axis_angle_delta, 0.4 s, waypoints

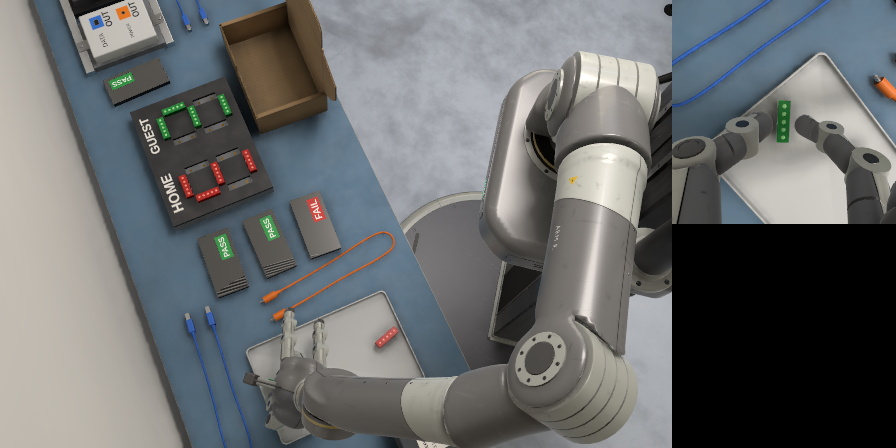R 413 416 58, 38 -8 -92, -7 -100 6, 20, tips 0 -23 176, 30 125 157, 0 21 178, -30 125 157. Camera 285 505 1365, 8 -30 -95, -97 -25 0

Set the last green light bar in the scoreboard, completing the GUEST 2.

position: 0.0 -0.2 -2.5; rotation: 0.93 0.35 0.11 0.5; gripper: 2.1; thumb: 0.0 0.1 0.0; index: 0.0 0.0 0.0; middle: 0.0 -0.1 0.0; ring: 0.0 0.0 0.0
